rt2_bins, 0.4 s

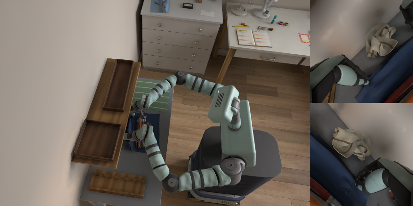R 724 -104 811, 2 0 -100, 100 5 2, 0, tips 13 36 102, 18 47 104, 3 46 104. L 704 77 840, 9 0 -100, -99 -7 -9, 0, tips 13 -34 106, 17 -39 105, 5 -41 107. Base. Camera 523 628 2111, 3 -55 -83, -99 -12 4

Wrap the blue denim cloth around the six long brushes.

0 128 128 133 129 127 128 255 128 130 127 128 125 127 129 125 127 128 128 128 128 128 128 255 128 128 128 128 128 128 128 128 128 128 128 128
